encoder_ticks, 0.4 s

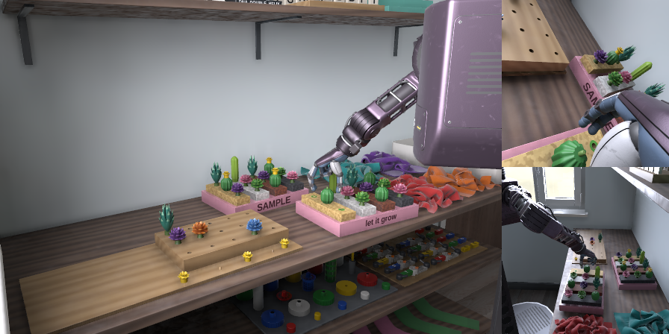R joints 79 107 -122 124 23 -30 68, 295 -411 880, -1 0 -100, 98 -18 -1, 54, tips 12 6 105, 20 71 105, 5 73 105, -8 35 49, -19 34 44. Torso joints 713. Base. Camera 198 674 1227, 26 -93 -26, -96 -27 -2
2944,3261,665,3461,2308,1707,2824,54,12,6,105,20,71,105,5,73,105,-8,35,49,-19,34,44,713,0,0,2048

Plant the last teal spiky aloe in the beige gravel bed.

2952,3135,760,3493,2388,1555,2856,57,13,4,104,20,74,105,5,74,105,-8,34,54,-18,33,49,713,0,0,2048
